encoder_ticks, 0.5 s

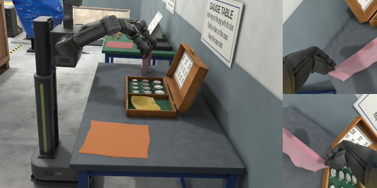R joints 122 9 -116 91 -96 72 -84, 563 11 154, 1 0 -100, 97 -25 1, 0, tips 12 29 105, 21 40 105, 5 43 105, -8 36 47, -18 35 42. L joints 107 49 -100 88 83 -60 29, 627 235 153, 1 0 -100, -97 22 -1, 0, tips 12 -32 105, 21 -40 105, 5 -41 105, -8 -36 47, -18 -35 42. Torso joints 648. Base. Camera 415 -1944 703, 7 92 -39, 100 -5 7
3440,2152,732,3080,954,2872,1093,0,12,29,105,21,40,105,5,43,105,-8,36,47,-18,35,42,3265,2607,912,3048,2994,1365,2382,0,12,-32,105,21,-40,105,5,-41,105,-8,-36,47,-18,-35,42,648,0,0,2048

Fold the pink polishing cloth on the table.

3519,2147,695,3199,1009,2882,1224,0,17,63,88,14,26,98,4,28,97,-8,36,47,-18,35,42,3268,2660,922,3153,3011,1366,2352,0,16,-62,89,14,-25,97,4,-29,97,-8,-36,47,-18,-35,42,648,0,0,2048
